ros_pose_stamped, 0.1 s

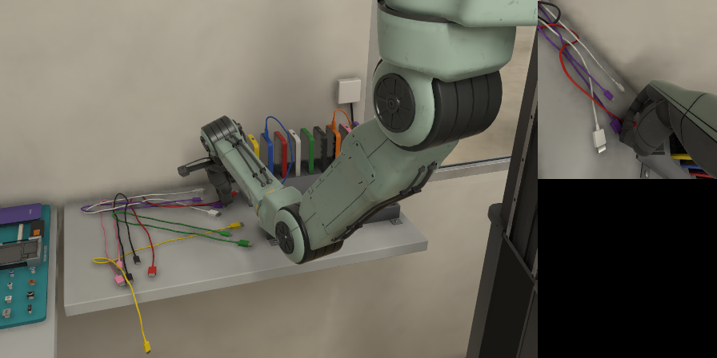R 364 -645 853, -20 -5 -98, 25 -97 0, 0, tips 23 47 128, 25 61 131, 9 55 74, -14 52 66. Camera 285 672 1612, -2 -88 -47, -100 2 -1
pose: {position: {x: 0.3637, y: -0.6446, z: 0.8528}, orientation: {x: 0.987, y: 0.125, z: -0.103, w: 0.015}}
gripper: {position: 0.0000}
thumb: {thumb_x: 0.0226, thumb_y: 0.0473, thumb_z: 0.1285}
index: {index_x: 0.0253, index_y: 0.0612, index_z: 0.1312}
middle: {middle_x: 0.0085, middle_y: 0.0547, middle_z: 0.0741}
ring: {ring_x: -0.0139, ring_y: 0.0521, ring_z: 0.0662}

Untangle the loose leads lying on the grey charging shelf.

pose: {position: {x: 0.3635, y: -0.6441, z: 0.8512}, orientation: {x: 0.987, y: 0.124, z: -0.103, w: 0.014}}
gripper: {position: 0.0003}
thumb: {thumb_x: 0.0246, thumb_y: 0.0618, thumb_z: 0.1205}
index: {index_x: 0.0283, index_y: 0.0461, index_z: 0.1201}
middle: {middle_x: 0.0085, middle_y: 0.0548, middle_z: 0.0736}
ring: {ring_x: -0.0138, ring_y: 0.0526, ring_z: 0.0652}
